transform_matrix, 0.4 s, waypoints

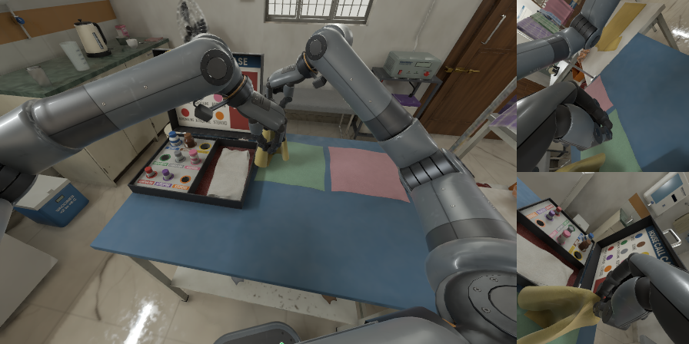R 678 -188 229, 22 -1 -97, 48 87 10, 0, tips 18 40 122, 24 55 125, 6 53 123, -14 43 56. L 491 -112 225, 18 -6 -98, 33 95 0, 0, tips 17 -43 124, 24 -55 125, 6 -50 124, -13 -41 61. Base. Head -11 46. Camera 129 -16 518, 68 -14 -72, -20 -98 0
right matrix: -0.846 0.483 0.225 0.678 0.494 0.870 -0.009 -0.188 -0.200 0.103 -0.974 0.229; gripper: 0.000; thumb: 0.018 0.040 0.122; index: 0.024 0.055 0.125; middle: 0.006 0.053 0.123; ring: -0.014 0.043 0.056
left matrix: -0.928 0.325 0.180 0.491 0.319 0.946 -0.063 -0.112 -0.191 -0.001 -0.982 0.225; gripper: 0.000; thumb: 0.017 -0.043 0.124; index: 0.024 -0.055 0.125; middle: 0.006 -0.050 0.124; ring: -0.013 -0.041 0.061
base: 0.000 0.000 0.000
head: -0.200 0.799

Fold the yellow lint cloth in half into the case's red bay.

right matrix: -0.856 0.468 0.221 0.676 0.475 0.880 -0.021 -0.190 -0.205 0.087 -0.975 0.236; thumb: 0.019 0.051 0.118; index: 0.023 0.048 0.122; middle: 0.006 0.048 0.121; ring: -0.013 0.042 0.057
left matrix: -0.922 0.334 0.196 0.490 0.327 0.943 -0.068 -0.110 -0.208 0.002 -0.978 0.223; thumb: 0.017 -0.044 0.123; index: 0.024 -0.054 0.125; middle: 0.006 -0.051 0.124
